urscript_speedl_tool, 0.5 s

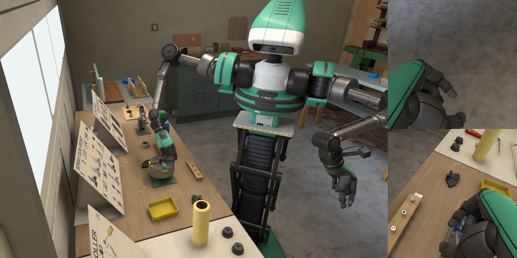R -77 724 1144, 30 95 8, 33 -2 -94, 13, tips 15 27 124, 15 67 126, 6 44 74, -10 40 66, -22 39 59. L 502 589 670, 0 88 -48, -81 -28 -52, 13, tips 15 -27 124, 15 -66 125, 7 -44 74, -10 -40 66, -22 -39 60. Base. Camera 832, 1 45 89, 100 -3 0

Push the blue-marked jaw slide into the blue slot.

speedl(in_tool([0.018, -0.001, -0.021, 0.01, -0.01, -0.02]), a=5) # right
rq_move(227) # right
set_thumb([0.000, 0.003, 0.000]) # right
set_index([0.000, -0.006, -0.002]) # right
set_middle([0.000, 0.000, 0.000]) # right
set_ring([0.000, 0.000, 0.000]) # right
set_little([0.000, 0.000, 0.000]) # right
speedl(in_tool([0.000, 0.000, 0.000, 0.00, 0.00, 0.00]), a=5) # left
rq_move(221) # left
set_thumb([0.000, 0.000, 0.000]) # left
set_index([0.000, 0.000, 0.000]) # left
set_middle([0.000, 0.000, 0.000]) # left
set_ring([0.000, 0.000, 0.000]) # left
set_little([0.000, 0.000, 0.000]) # left
set_base([0.000, 0.000, 0.000])
